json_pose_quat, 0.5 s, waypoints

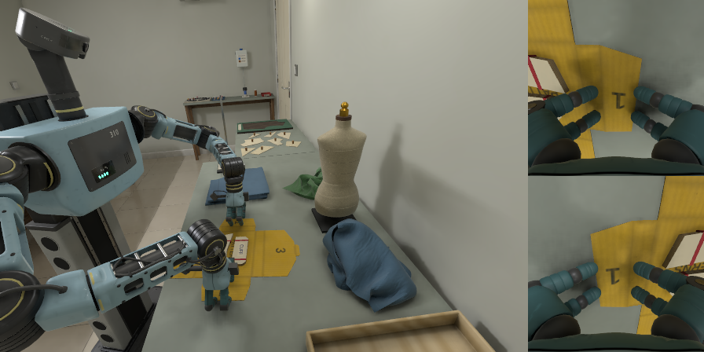R 463 -147 1, -2 17 -99, -13 98 17, 39, tips 19 -28 112, 19 28 112, -19 28 112, -19 -28 112. L 422 143 1, 2 -18 -98, -14 97 -18, 40, tips 19 28 112, 19 -28 112, -19 -28 112, -19 28 112. Base. Camera 676 -552 564, -18 87 -45, 98 17 -6
{"right": {"position": [0.463, -0.147, 0.001], "rotation": [0.003, 0.067, -0.994, -0.085], "gripper": 0.039, "thumb": [0.019, -0.028, 0.112], "index": [0.019, 0.028, 0.112], "middle": [-0.019, 0.028, 0.112], "ring": [-0.019, -0.028, 0.112]}, "left": {"position": [0.422, 0.143, 0.001], "rotation": [0.005, -0.070, 0.994, -0.089], "gripper": 0.040, "thumb": [0.019, 0.028, 0.112], "index": [0.019, -0.028, 0.112], "middle": [-0.019, -0.028, 0.112], "ring": [-0.019, 0.028, 0.112]}, "base": [0.000, 0.000, 0.000]}

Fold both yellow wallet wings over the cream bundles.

{"right": {"position": [0.462, -0.142, 0.001], "rotation": [0.004, 0.067, -0.994, -0.086], "thumb": [0.019, -0.027, 0.112]}, "left": {"position": [0.424, 0.138, 0.000], "gripper": 0.039, "thumb": [0.019, 0.027, 0.112], "ring": [-0.019, 0.029, 0.113]}}
